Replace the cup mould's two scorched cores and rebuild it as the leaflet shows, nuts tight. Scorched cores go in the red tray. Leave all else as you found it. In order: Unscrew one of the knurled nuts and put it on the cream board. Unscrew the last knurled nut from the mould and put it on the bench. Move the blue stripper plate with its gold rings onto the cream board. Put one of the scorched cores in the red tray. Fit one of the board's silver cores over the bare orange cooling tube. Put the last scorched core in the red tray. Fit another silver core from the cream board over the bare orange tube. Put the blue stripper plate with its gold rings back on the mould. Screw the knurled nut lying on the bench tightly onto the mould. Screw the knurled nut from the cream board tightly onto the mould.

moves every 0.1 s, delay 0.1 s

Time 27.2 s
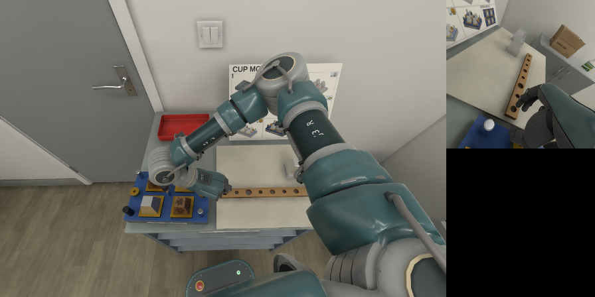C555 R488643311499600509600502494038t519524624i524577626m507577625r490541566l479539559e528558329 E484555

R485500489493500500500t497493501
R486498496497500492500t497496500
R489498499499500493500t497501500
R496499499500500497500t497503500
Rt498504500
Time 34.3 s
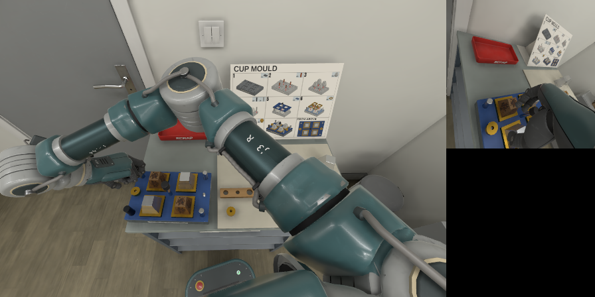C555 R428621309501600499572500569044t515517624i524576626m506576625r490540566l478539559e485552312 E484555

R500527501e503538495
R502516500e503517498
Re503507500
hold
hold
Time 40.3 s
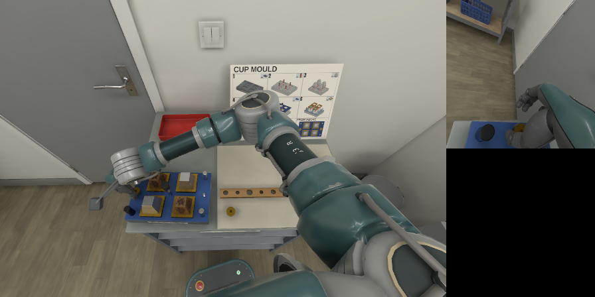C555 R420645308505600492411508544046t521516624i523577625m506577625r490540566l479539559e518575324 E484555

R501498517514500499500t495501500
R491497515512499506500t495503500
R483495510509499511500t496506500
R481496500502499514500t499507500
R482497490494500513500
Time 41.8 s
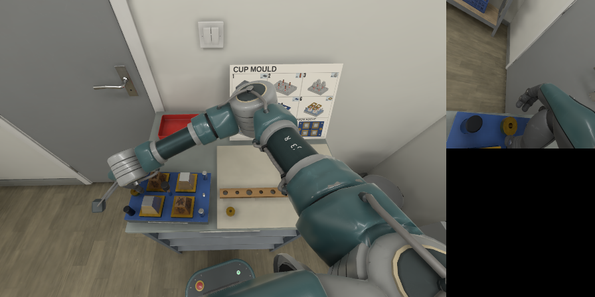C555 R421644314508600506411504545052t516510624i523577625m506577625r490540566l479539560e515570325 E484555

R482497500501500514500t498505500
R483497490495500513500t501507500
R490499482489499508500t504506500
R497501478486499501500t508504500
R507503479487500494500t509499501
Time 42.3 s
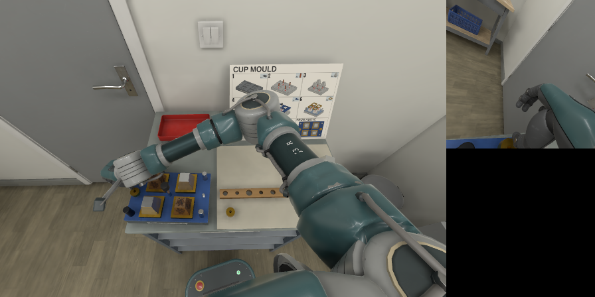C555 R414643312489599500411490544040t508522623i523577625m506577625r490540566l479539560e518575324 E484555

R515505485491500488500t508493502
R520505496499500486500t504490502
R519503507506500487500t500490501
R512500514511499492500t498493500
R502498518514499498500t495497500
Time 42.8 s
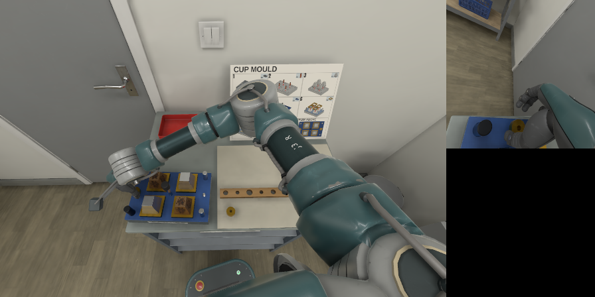C555 R422644310508600496411509545048t520514625i523577625m506577625r490540566l479539560e516570325 E484555

R492497515512500505500t496500500
R484496509508500511500t496503500
R482496500501499514500t498506500
R482497491494499513500t501509500
R488499482489499508500t505509500
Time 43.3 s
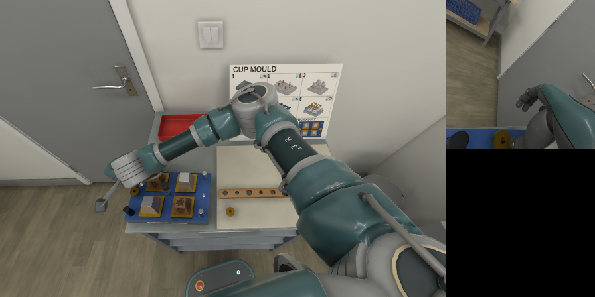C555 R416643316493599509411490545051t509511624i523577625m506577625r490540566l479539560e516571325 E484555

R496501477486499502500t508507500
R507503478487500494500t509501500
R516505484491500488500t507495501
R519504495498500486500t504491501
R518503506505500487500t500489501
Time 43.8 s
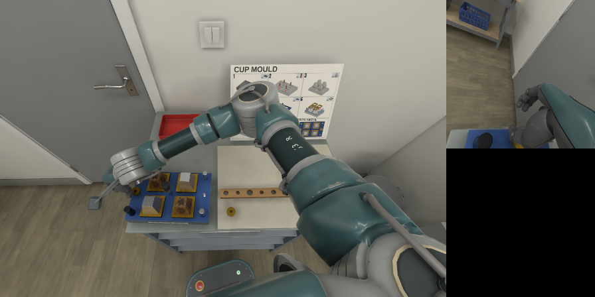C555 R418644307500600490411504545037t520524624i523577625m506577625r490540566l479539560e517570325 E484555

R511501514511499492500t496490501
R503499519514499498500t493494500
R493497517512500505500t492499500
R485496511508500511500t492505500
R481496500501499514500t495508500
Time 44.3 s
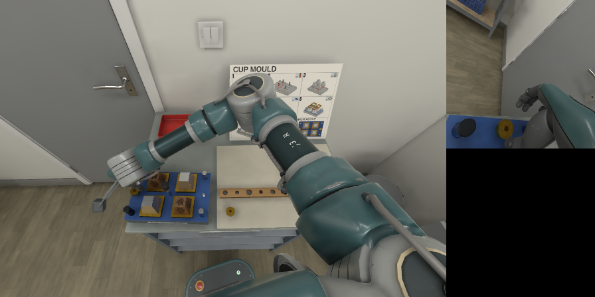C555 R420643316504600509411499545055t515507624i523577625m506577625r490540566l479539560e514566325 E484555

R483497490495499513500t500510500
R490500483489500507500t502507500
R497501478486499502500t507505500
R507503479487499494500t509499500
R516504485491500488500t508494501
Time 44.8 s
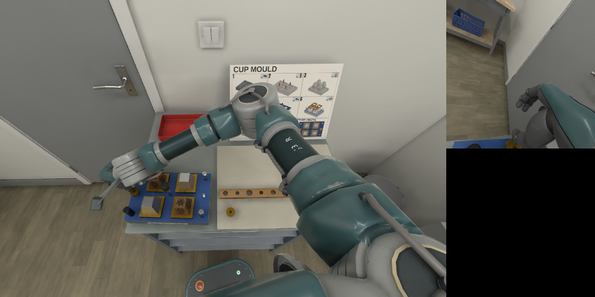C555 R414642310490599495411494545037t511525623i523577625m506577625r490540566l479539560e517571324 E484555

R519504496499500486500t504490501
R519503506506500487500t500489501
R512502515511500492500t497490501
R504500519514499498500t494493501
R494497518512499505500t493499500
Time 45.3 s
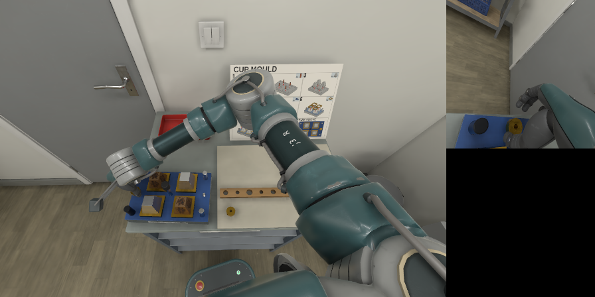C555 R422644312509600501411507545051t521510624i523577625m506577625r490540566l479539560e513564326 E484555

R485496511508499511500t493505500
R482497500501500513500t496507500
R483498490495500512500t500508500
R490500483490499508500t502506500
R497502478486499502500t507505500
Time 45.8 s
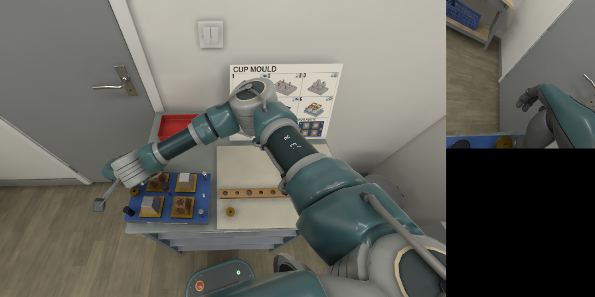C555 R415642315492599507411489545048t507514624i523577625m506577625r490540566l479539560e515569325 E484555

R507503479487500494500t510500501
R515504485491500488500t509493501
R520504497499500486500t504492501
R519502506505500488500t502494501
R516500503507500497500t499496500
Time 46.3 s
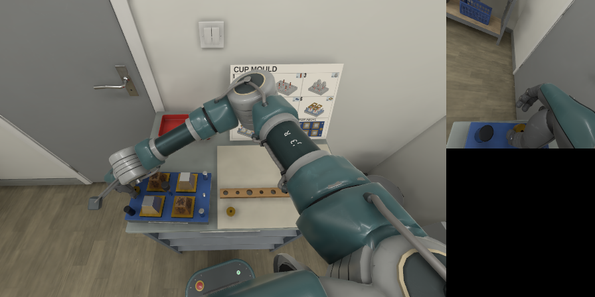C555 R421644308505600492411508545045t519517624i523577625m506577625r490540566l479539560e514565326 E484555

R514498496507499506500t498498500
R509498495504500506500t497501500
R503499497t497502500
hold
hold
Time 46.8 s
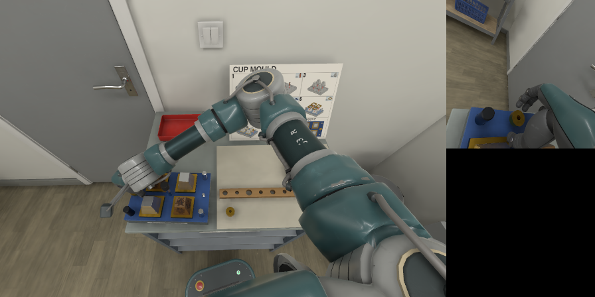C555 R425643308501600500411501545046t515516625i523577625m506577625r490540566l479539560e519565327 E484555

hold
hold
hold
R499500498
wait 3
R499500499500500501500t500505500i500495500m500495500
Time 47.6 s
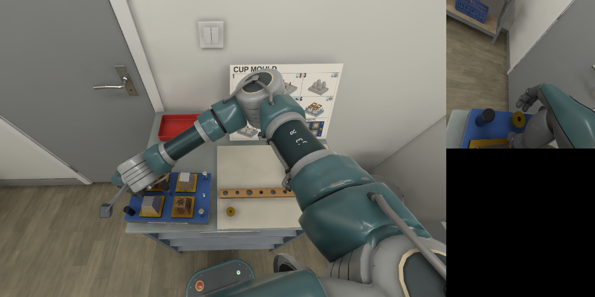C555 R425643308501600500411501545046t515516625i523577625m506577625r490540566l479539560e518565327 E484555

R499500500
R500500500501499501500t500505500i500495500
Rt500505500i500495500m500495500
Rt500504500i500495500
Rt500505500i500495500m500496500
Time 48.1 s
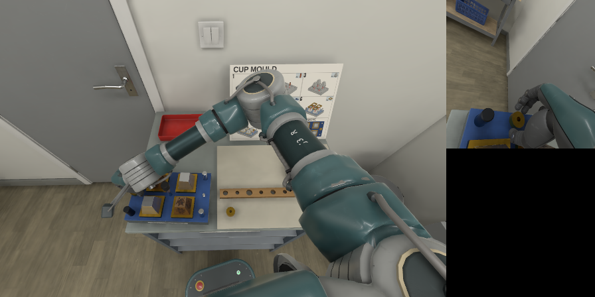C555 R425644308499600500410499544032t515523625i523569625m506570625r490540566l479539560e519565327 E484555

Rt500505500i500495500m500495500
Rt500505500i500495500
R499500499t500500499i500495500m500495500
R499500499500497500500i500500499m500498500
R499501498500480499500t500508498i500497499r500500499l500500499
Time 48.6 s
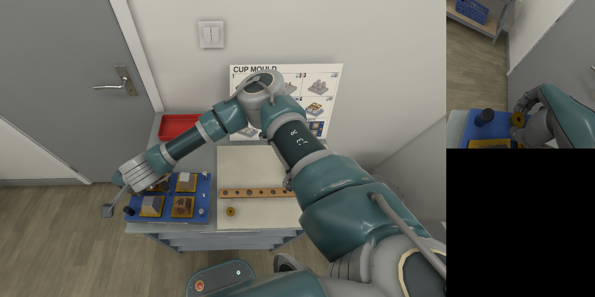C555 R425644308499600500410499544025t515524625i524564626m506564625r490540566l479539560e519565327 E484555

R500501498500462499500t501515497i499496498m500498498r500500497l501500497e494459503
R500499499500464500500t501518496i499493498m500495497
R499498500500479501500m500493497r500500497l501501497
R498498499500488501500t502514496r500500497l501500497
R499499499500491500500l500500498e483476494
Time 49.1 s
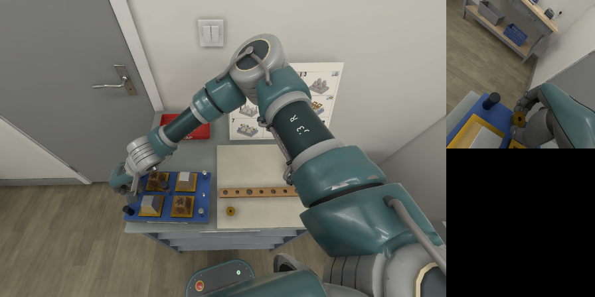C555 R425643308500600500400500500022t515528624i524564625m506565625r491540563l479539557e515549327 E484555

R498500495499491500500r500500497l500500498e469465487
R498501493499490500500e451453474
R498499500501492501500t501515496m500494498r500500497l500501498e450455468
R498497502501493501500e470474478
R499497500501492500500e489493492
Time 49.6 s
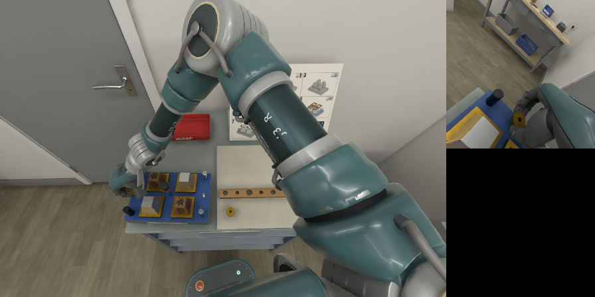C555 R425644308499600500402499482021t516527624i524562625m506563624r491540559l479540553e498531318 E484555

R500499499500491500500i499495499m500496498r499501499l500501498e496500498
R500501499500491500500e499502500
R500500499500492499500e500504501
R500500499500492499500t499515496m500494498r500501499l500501499
R500498499500495500500
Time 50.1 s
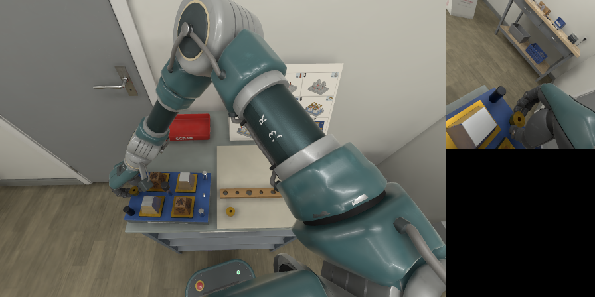C555 R425643308500600500406500466021t516527624i524563625m506564625r490540557l478541551e496530316 E484555

R500495499
R499491499r500502499
R500488499
R500481500500501500500
R501476502500504500500
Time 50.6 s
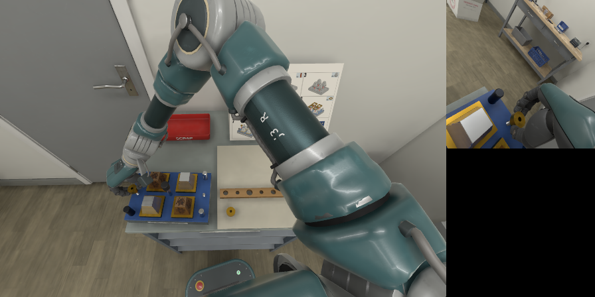C555 R425640308500600500407500464021t515528624i524563625m507565625r490543556l478542550e496527315 E484555

R502476510500514500500
R503479520500525500500
R503486527500533500500
R504494531500538500500
R504499532500540500500t502514496m499493497e530524523
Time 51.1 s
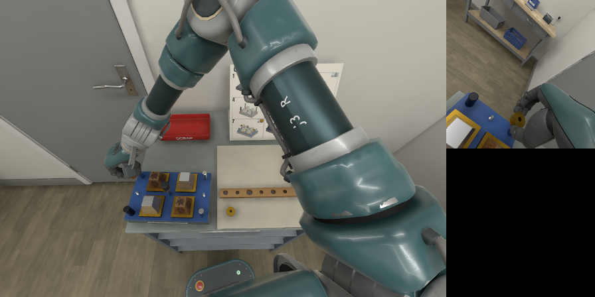C555 R426629318500600500400500504021t515528624i524563625m507565625r490543556l478542550e502518315 E484555

R504501531500540500500e538541529
R506501531500539500500e533549525
R505500532500540500500e524551518
R505500532500540500500e511543510
R504502532501540499500
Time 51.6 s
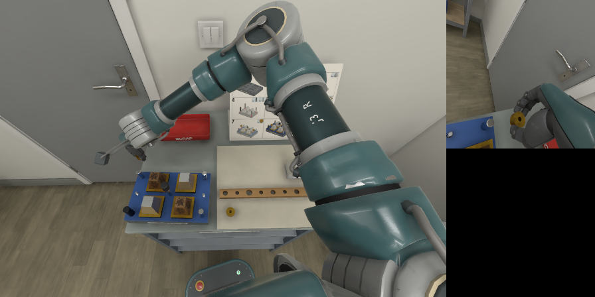C555 R428629336499600499429500571021t516528624i523563625m506565625r490543556l478542550e517538326 E484555

R503508530501537499500
R502517525501533500500
R501525517501522500500
R500530507501510500500
R500532501e493530497
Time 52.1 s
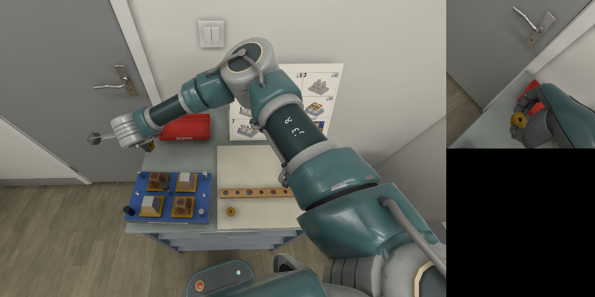C555 R430638349500600499477500597020t516528624i523562625m506565625r490543556l478542550e511550326 E484555

R500532499t500513497e497534497
R500529499e498528497
R499525498
R499517498
R500510499
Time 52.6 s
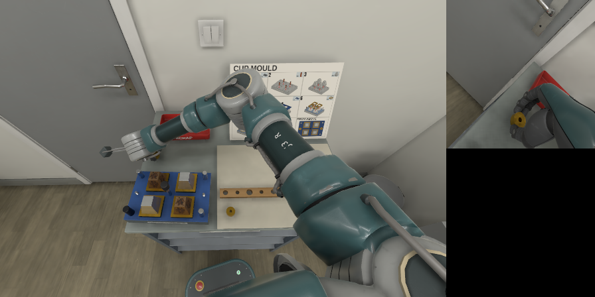C555 R430653349500600500478500598020t516528624i523562625m506565625r490543556l478542550e509563324 E484555

R500505499
R500502499
hold
Rt499513497
Rt499511497m500494498
